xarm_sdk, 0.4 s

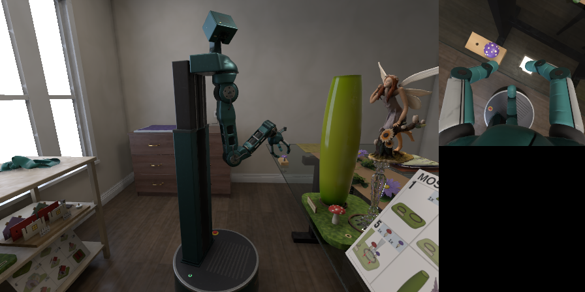R 351 293 102, 39 34 -85, 27 -93 -25, 56, tips 0 -36 152, 31 18 152, -31 18 152. Base. Camera 415 -1021 458, -34 91 -24, 94 34 -2
arm.set_servo_cartesian([351.3, 292.7, 101.7, -163.7, -27.3, 8.4])
arm.set_gripper_position(320)
arm.move_thumb(0.0, -36.4, 152.5)
arm.move_index(31.1, 18.0, 152.5)
arm.move_middle(-31.1, 18.0, 152.2)
base.move(0.0, 0.0, 0.0)

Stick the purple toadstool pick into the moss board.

arm.set_servo_cartesian([341.9, 346.7, 96.8, -162.8, -27.4, 13.3])
arm.set_gripper_position(321)
arm.move_thumb(0.0, -36.1, 152.8)
arm.move_index(31.6, 17.8, 152.5)
arm.move_middle(-31.6, 17.8, 152.3)
